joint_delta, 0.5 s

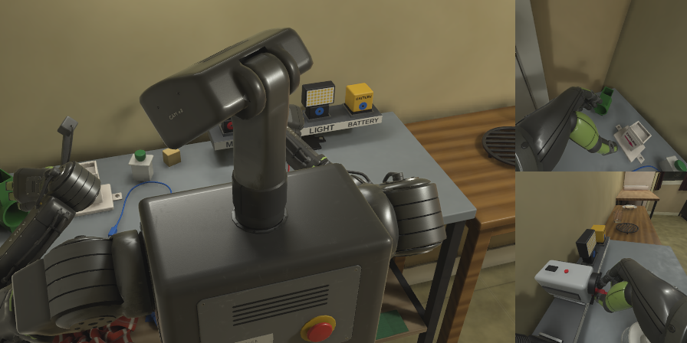R joints 49 10 -34 76 -17 -103 122, 651 -234 110, 60 -3 -80, -6 -100 -1, 0, tips 13 38 124, 16 58 126, 6 45 63, -10 43 56, -22 41 51. L joints 28 46 -28 137 3 -106 125, 481 290 193, 74 -20 -64, -26 -96 0, 82, tips 15 2 124, 21 -95 126, 4 -95 126, -12 -96 122, -28 -96 106. Torso joints 392. Base. Camera -517 159 926, 76 -22 -61, -28 -96 0

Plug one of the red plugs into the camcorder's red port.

R500501500497500505500500t507535481i507464480m500500500r500500500l500500500 L501500499500500499500501i500499500m500500500r500500500l500500500 B500500500
